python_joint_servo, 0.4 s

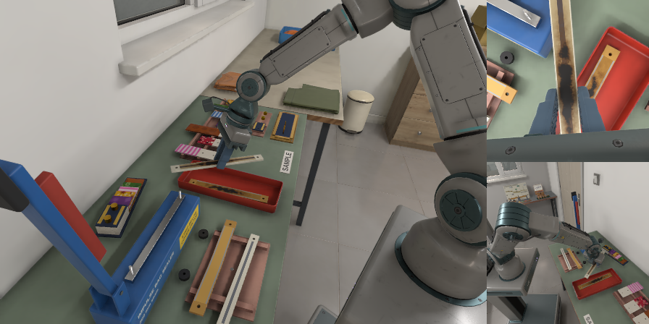R joints 37 43 47 108 -26 31 -37, 592 49 146, 19 29 -94, 84 -55 0, 22. Torso joints 558. Base. Camera 179 515 609, 47 -65 -59, -78 -62 7
arm.servo_j([0.641, 0.754, 0.822, 1.878, -0.455, 0.539, -0.644])
arm.gripper.move(0.022)
torso.move(0.558)
base.move(0.000, 0.000, 0.000)

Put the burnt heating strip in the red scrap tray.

arm.servo_j([0.542, 0.684, 0.529, 1.937, -0.400, 0.319, -0.276])
arm.gripper.move(0.017)
